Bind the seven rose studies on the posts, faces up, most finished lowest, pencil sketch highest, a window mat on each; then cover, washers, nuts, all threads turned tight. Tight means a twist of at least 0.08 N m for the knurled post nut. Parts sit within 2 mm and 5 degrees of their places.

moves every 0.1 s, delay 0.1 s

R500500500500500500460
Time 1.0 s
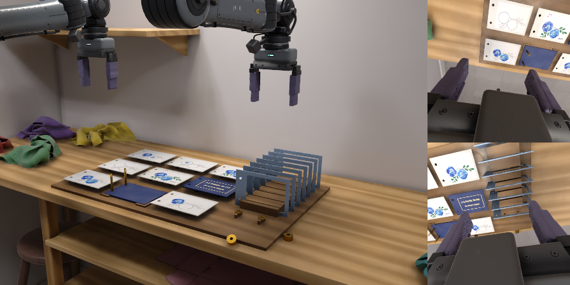C516 R539555522500600500585500447094e486496449 L422551557500600500585500447094e364509488

R495500498501498499460 L499502497500502500500
R487501494503496498460 L498505492500505500500
R476504487505492497460 L495511485500510500500
R466505482507488495460 L493515478500514500500
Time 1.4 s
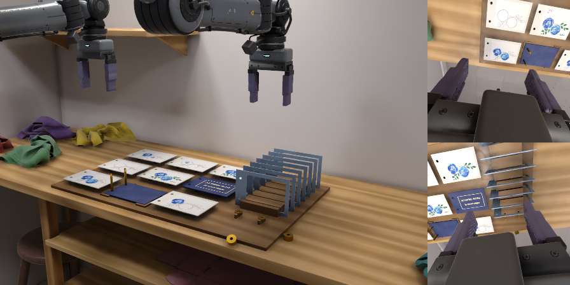C516 R532556518504600506589499455056e480501443 L420554552500600500578500438094e362510485

R459506479508486494460 L492518474500517500500
R455506478509485493470 L491519472500518500500
R455505479510485493500 L492519472500518500500
R454505478510485494500 L492520471500519500500
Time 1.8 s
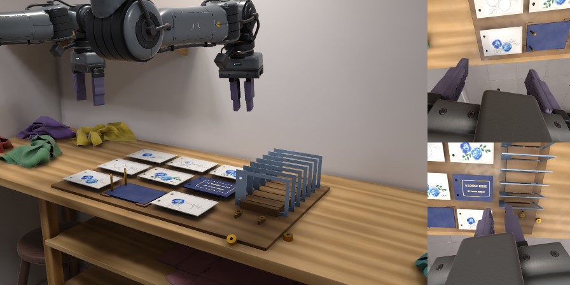C516 R512558508511597522597495476020e463510421 L417562540500600500558500419094e355510476

R455505478509484494500 L492520472500519500500
R455505478509484493500 L492519472500519500500
R455505479510485493500 L492519472500518500500
R455505479510485493500 L491519472500518500500
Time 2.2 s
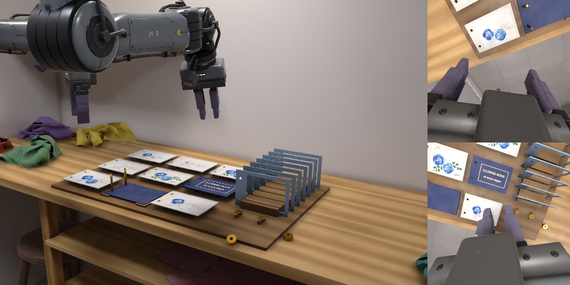C516 R492560499514591538599486498020e454509396 L413571527500600500533500406094e346510469

R454504478510484494500 L491519471500519500500
R453504478509485494500 L492519472500519500500
R453504479509485494500 L492519473499518500500
R455504479509485494500e506480461 L492519474499517500500
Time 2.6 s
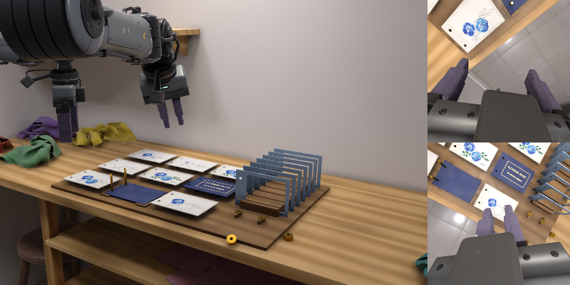C516 R472562489511584554595476518020e459501373 L410579515499600500505500400094e337508467

R463503482508488495500 L494515477500514499500
R473502488506491496500 L495511484500510499500
R485501494504495497500 L498506492500506500500
hold
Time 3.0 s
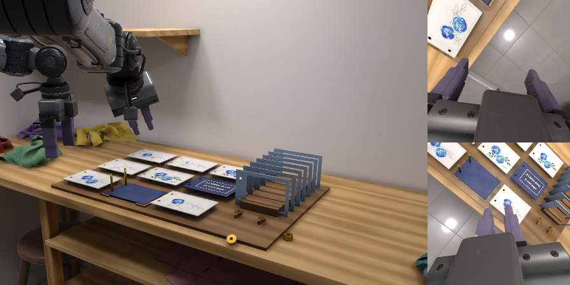C516 R462562484509579561591469526020e459496364 L408583509500600500491500400094e331507468

hold
R501500500
hold
B503501496
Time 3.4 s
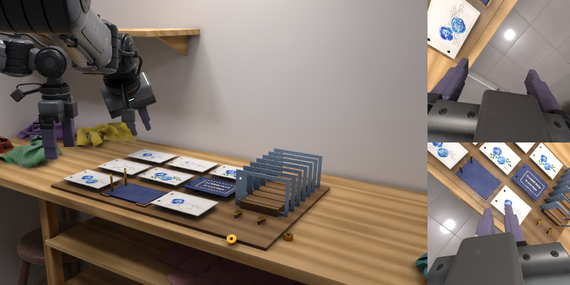C516 R462562484509579561591469526020e459496363 L408583509500600500491500400094e331507468

B512505485
B524509469
B535513455
B544516444
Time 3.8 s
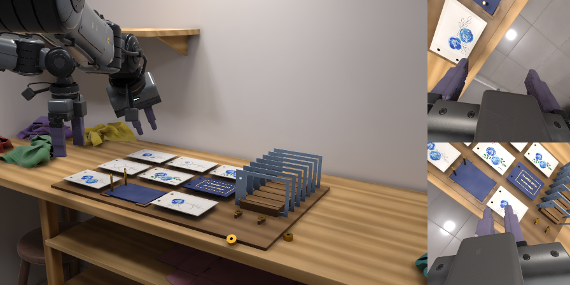C516 R469562489516579560594469516020e454496368 L419584520500600500481500402094e336507484

B550518436
B554519431
B555519430
B553518433
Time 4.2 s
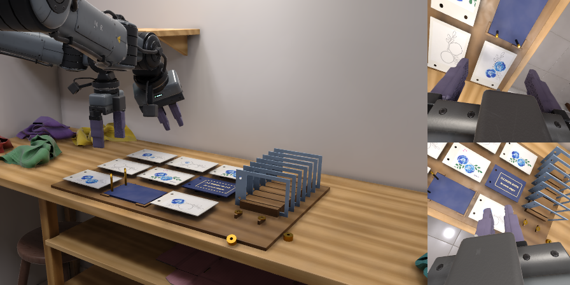C516 R486562498528579555595469496020e446496383 L443583539500600500461500408094e354507520

L500500499 B547516439
B540514448
B531511460
B520507474
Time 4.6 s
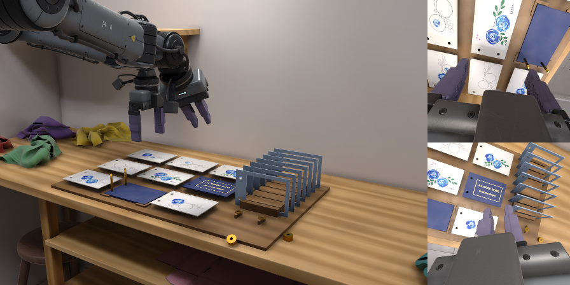C516 R499562502536578551593469483020e442496395 L462583549500600500448500415094e373507545

B508503489
hold
hold
hold
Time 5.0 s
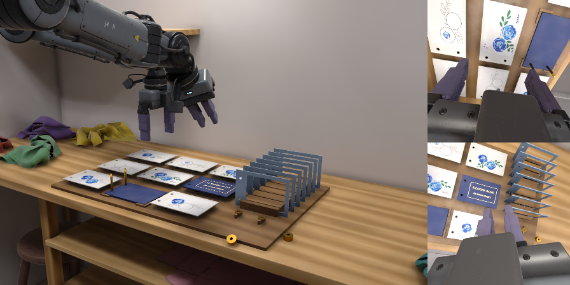C516 R499563502536579550593469482020e441496396 L462584548500600500447500415094e376507547

hold
hold
hold
R500504500e500504500 L500504500e500504500
R500511500e500511500 L500511500e500511500
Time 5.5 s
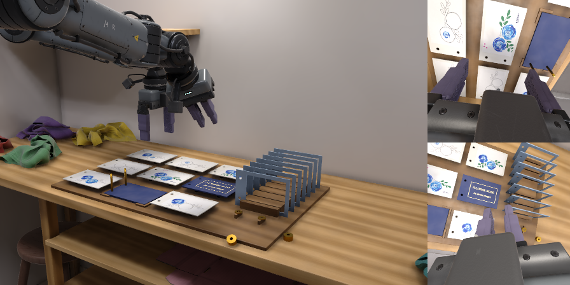C516 R499564502536579550593469482020e441496396 L463585548500600500447500415094e376507548

R500518500e500518500 L500519500e500518500
R500524500e500521501 L500524500e501521501
R500525500e501522501 L500525500e501521502
R500522500e501521500 L500522500e500520501
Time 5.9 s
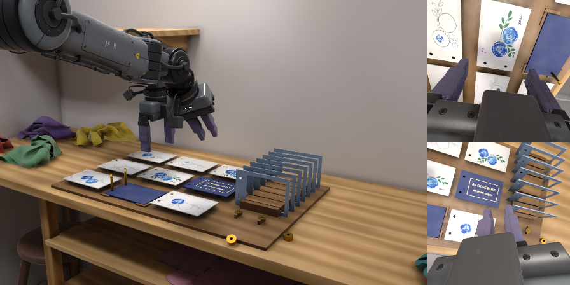C516 R499574502536579550593469482020e441505396 L463595549500600500447500415094e376516548

R500520500e500520500 L500520500e500520500
R500520499e500520500 L500519499e500520500
R500520500e500520500 L500519500e500520500
R500516500e499519499 L500516500e499520498
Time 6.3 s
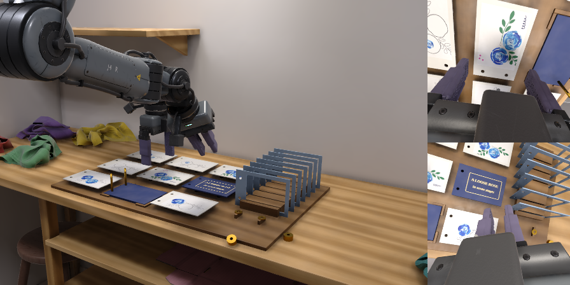C516 R499583502536579550593469482020e441514396 L463604548500600500447500415094e376525548

R500509500e499514499 L500509500e498515497
hold
R500500500
hold
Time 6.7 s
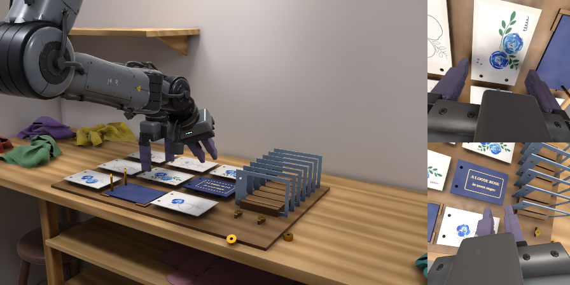C516 R499584502536579550593469482020e441517396 L463605548500600500447500415094e376529547

hold
L500502501
R502501499500499497500 L500509503497500502500
R505502498500497494500 L500516504495500503500
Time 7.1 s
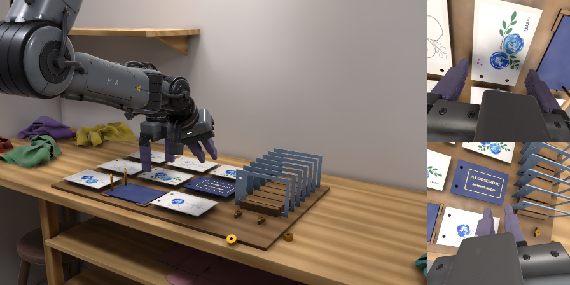C516 R499584502537578551593467482020e441517396 L463607549499600499447498415094e377529546

R509503496501495490500 L500516501
R511504496502494486500 L500511501
R511505495502493484500 L499506500500500500500
R512505495501493483500 L498502498
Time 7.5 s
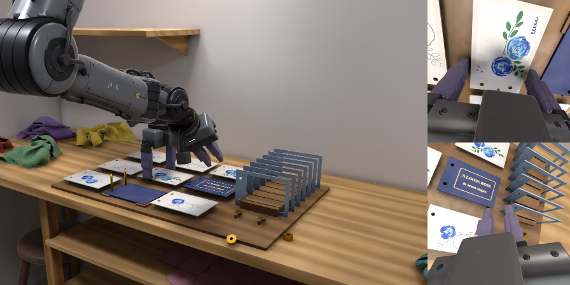C516 R504586500548567557585448491020e444516393 L462612549497600495447495415094e379530544

R513504494501493483500 L500502497502500498500
R512504495502493483500 L500505500505500497491
R511504495502493483500
R511505495501493484500
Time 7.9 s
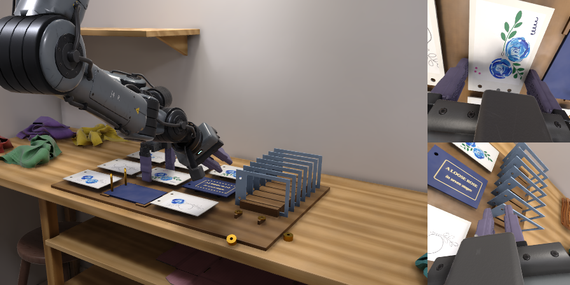C516 R509588498556554563571430497020e447516391 L462613549500600500447500415094e378529550

R512504494501493483500 L500500499
R512504495502493483500
R511504495502493484500
R511504495501493483500
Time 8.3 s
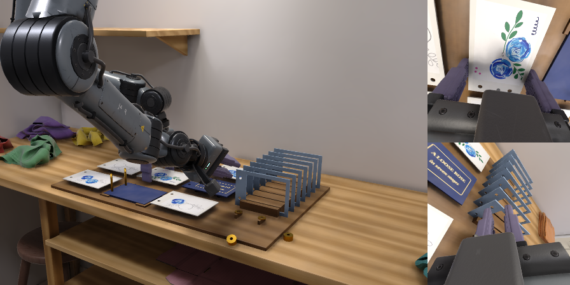C516 R515590495561535571548412502020e452516391 L462613549500600500447500415091e377529550

R510504495501493483500 L500500499500500500492
R509504495502492484500 L500499500
R510504494502492484500 L500491500
R511504495501493483500 L500481499
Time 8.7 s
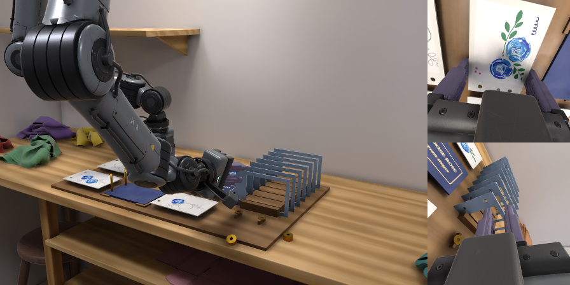C516 R519592493558518579524403504020e458518393 L462610549500600500447500415091e377529549

R509504495501493484500 L496471492
R508504496501494485500 L491466483
R507503496501495488500 L485476469
R504502498501497493500 L479490458
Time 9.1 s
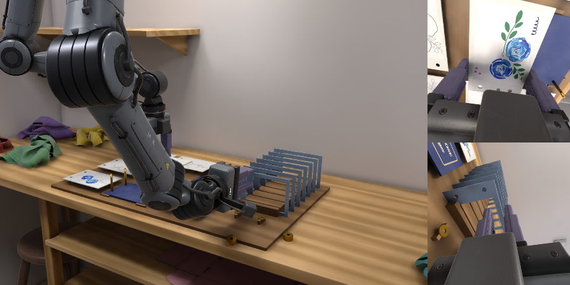C516 R522593491554505584505400503020e463521397 L459599541500600500447500415091e371527548

R502501499500498497500 L477498454
R500501500500499499500 L478501457
L484502467
L489501477
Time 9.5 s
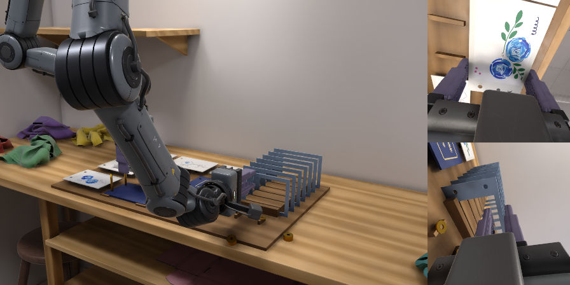C516 R523593491553503585502400503020e464522398 L449599522500600500447500415091e369525559

L494501488
hold
hold
hold
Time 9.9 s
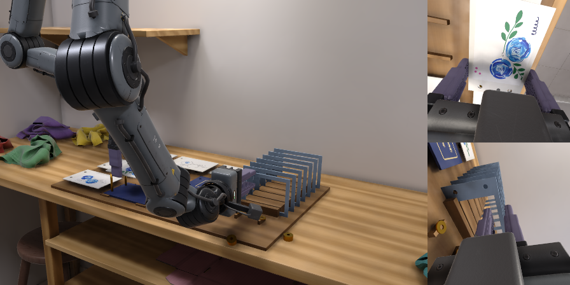C516 R523593491553503585502400503020e464522398 L448599520500600500447500415091e369525560

R504500505 L497501502
R507500511499500500500 L494502504501500499500
R508499513 L493503506
R507500511 L495504505
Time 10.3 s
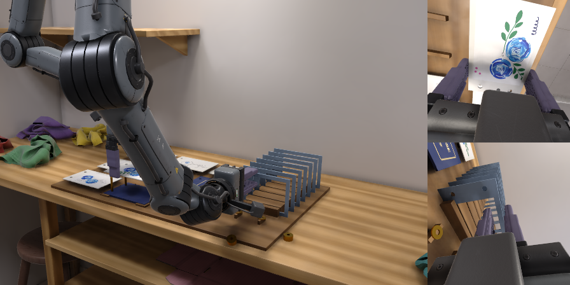C516 R526593495553504585502400504020e466523400 L446600522501600501447501415091e369524563

R506501508 L497504501
R505500506500500500480 L499504500
R503500504 L500504501
L500504500
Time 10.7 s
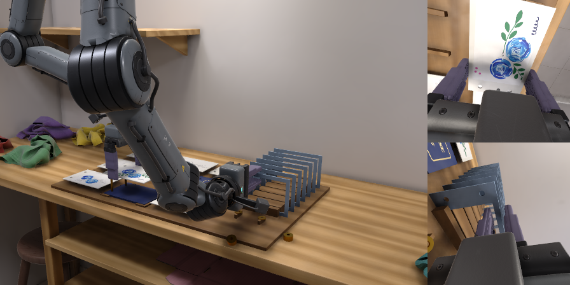C516 R527593498553504585502400504014e467524402 L445602522501600501447501415091e368524564

L499505499
L500505500
hold
hold
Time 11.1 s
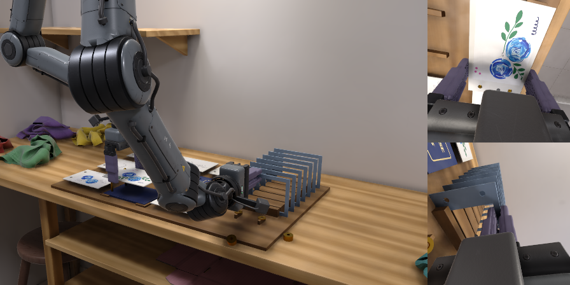C516 R527593498553504585502400504008e467524402 L445604522501600501447501415091e369524564

hold
hold
R500493500 L500509500
R500485501 L500517499
R499482501498500502500 L500519499
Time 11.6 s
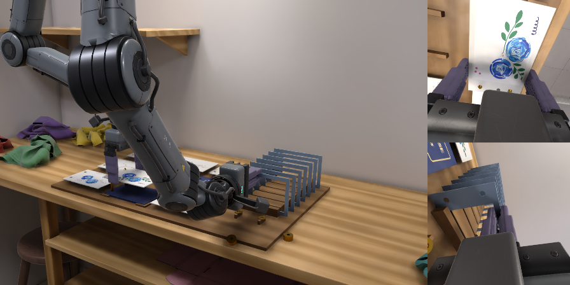C516 R527590498553504585502400504008e467522399 L445608522501600501447501415091e370524564

R496483502497499503500 L500518500500500500510
R491488503494498505500 L500513500
R487495503491498508500 L500507500
R484499504490497510500
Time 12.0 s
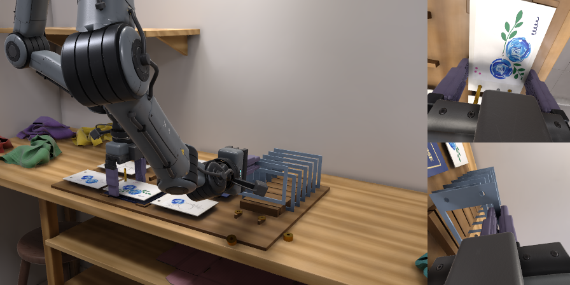C516 R524585499550517585510401513008e468517391 L445613522501600501447501415091e372525564

R482500505489496511500
R482499505488497511500
R481499504487497511500
R480500504487496511500
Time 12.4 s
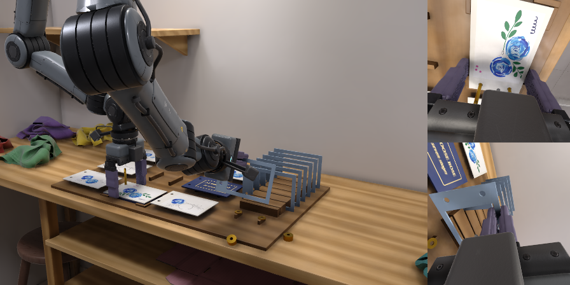C516 R515585501542540582525408532008e471512385 L445614522501600501447501415094e372525564

R481500504488496511500 L500499500
R480500505488497511500 L500491500
R478501506487497512500 L500482501
R476502508486497511500 L501470503
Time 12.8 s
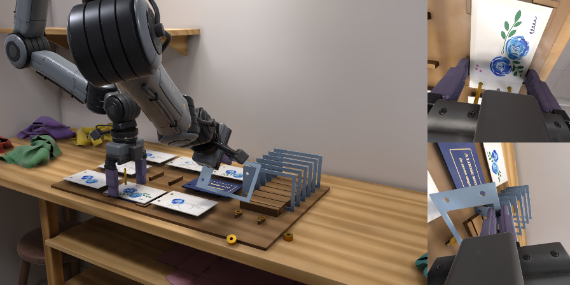C516 R508585502531558575536420548008e474510383 L445611522501600501447501415094e371525564

R475502510485497510500 L505463507
R472503513485498510500 L514471521
R470505515484499509500 L523485535
R469506518484499508500 L527495542500500501500
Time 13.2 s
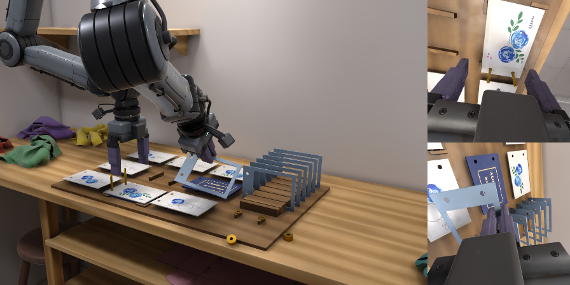C516 R494587508517580558546441567008e474516390 L451597531501600500447501415094e366525556

R466506520483500508500 L527499544
R464507523482500507500 L528501544
R462509526482500506500 L528501544
R461510528482501506500 L529500544
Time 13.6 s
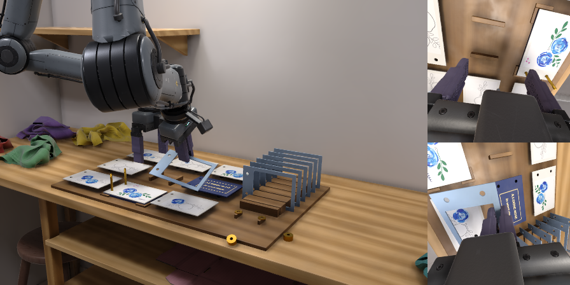C516 R478590518508593535550466579008e470526409 L463598550500600500447500416094e375529543

R459510529481501505500 L528500543500500500500
R459510530482501504500 L527500541
R462509528483501504500 L525500539
R470506521487500504500 L519500530
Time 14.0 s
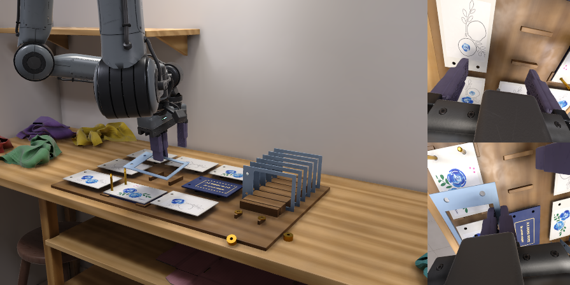C516 R461594530502600509553492584008e465532436 L475598569500600500446499416094e391532542

R479504514491500502500 L513500520
R489503506495500501500 L507500508
L502500502
hold
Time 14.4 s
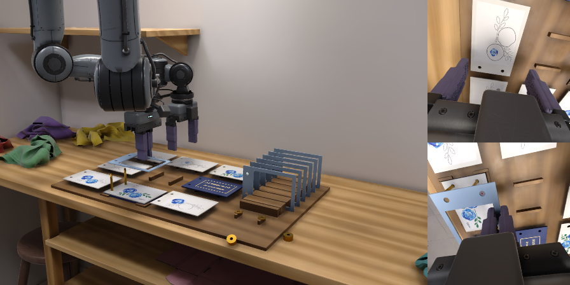C516 R455596534500600500553500585008e462532445 L478598574500600500446500416094e396532544

hold
R497503494
R494507489
R494509488
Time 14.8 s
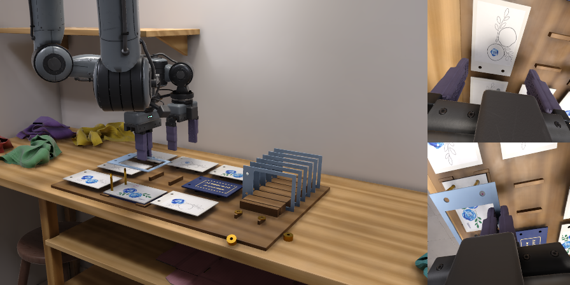C516 R454597532500600500553500585008e462532442 L478598574500600500447500416094e395532544

R496510492
R497509496
R498509498
R500507500
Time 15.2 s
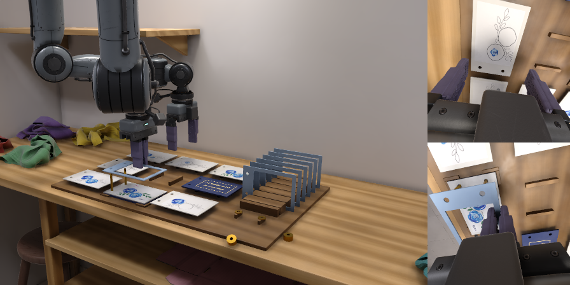C516 R452601530500600500553500585008e463532441 L478598574500600500447500416094e395532544

R500505501
R500505500
R500505500
hold
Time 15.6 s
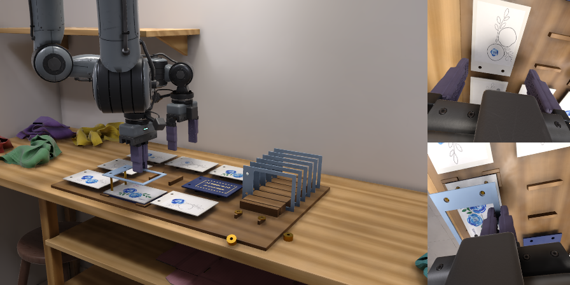C516 R452604529500600500553500585008e463532441 L478598574500600500447500416094e395532544

hold
R500500500
hold
R500501500499500500500 L502500499
R500508500 L508500496
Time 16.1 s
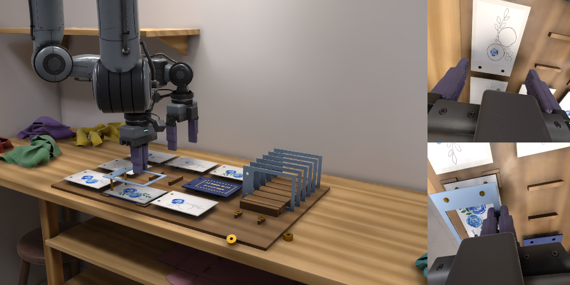C516 R452604530500600499553500585008e463532441 L478598574500600500447500416094e395532544

R500515500 L517500491
R500518499 L530500484
R500517500500500500510 L540500478
R501512500500500500508 L545499475
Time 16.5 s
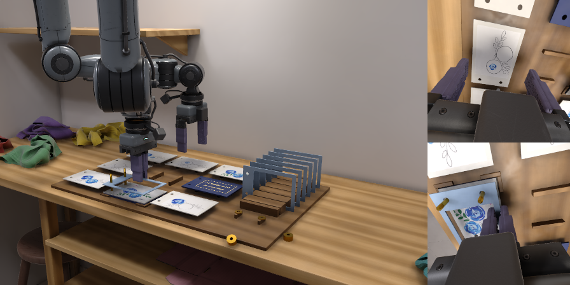C516 R452611530500600499553501585008e463532443 L491598567500600500447500415094e405532548

R501506500 L546501475
R500503500 L544506475
R500501500 L540511478
L526515486
